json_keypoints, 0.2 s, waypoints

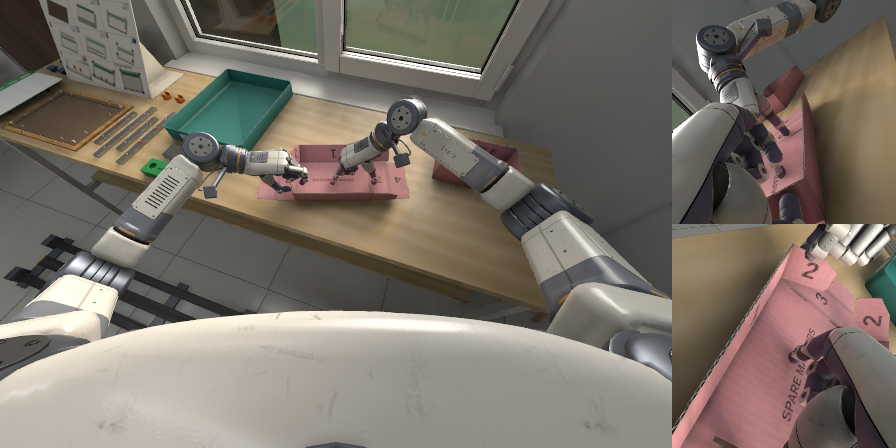R 545 -49 12, 1 0 -100, 0 100 0, 72, tips 15 -13 122, 15 105 124, 6 44 74, -10 40 66, -21 39 60. L 494 99 48, 2 -53 -85, -3 85 -53, 18, tips 17 -24 106, 17 -69 108, 6 -43 75, -10 -40 66, -22 -39 59. Base. Head 0 60. Camera 112 0 517, 50 0 -87, 0 -100 0
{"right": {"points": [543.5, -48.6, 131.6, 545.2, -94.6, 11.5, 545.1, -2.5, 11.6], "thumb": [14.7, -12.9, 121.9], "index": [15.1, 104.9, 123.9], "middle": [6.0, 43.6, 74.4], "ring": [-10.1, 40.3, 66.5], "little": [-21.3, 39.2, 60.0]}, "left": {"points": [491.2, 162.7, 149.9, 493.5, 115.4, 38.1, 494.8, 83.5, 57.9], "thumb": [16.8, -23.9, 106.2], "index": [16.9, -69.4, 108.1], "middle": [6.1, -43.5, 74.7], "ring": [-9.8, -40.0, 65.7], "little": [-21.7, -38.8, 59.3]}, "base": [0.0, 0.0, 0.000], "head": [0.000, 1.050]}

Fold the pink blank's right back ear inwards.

{"right": {"points": [545.0, -47.6, 110.4, 545.1, -90.2, -8.3, 545.2, -13.0, -10.8], "thumb": [12.2, -7.4, 122.6], "index": [16.2, 91.3, 127.1], "middle": [6.0, 43.6, 74.3], "ring": [-10.1, 40.4, 66.4], "little": [-21.0, 39.0, 60.5]}, "left": {"points": [492.5, 130.5, 146.7, 494.7, 83.2, 34.9, 496.0, 51.5, 54.5], "thumb": [17.1, -24.2, 105.8], "index": [17.1, -69.1, 107.7], "middle": [6.3, -43.5, 74.4], "ring": [-9.6, -40.2, 66.3], "little": [-21.2, -38.8, 59.9]}}
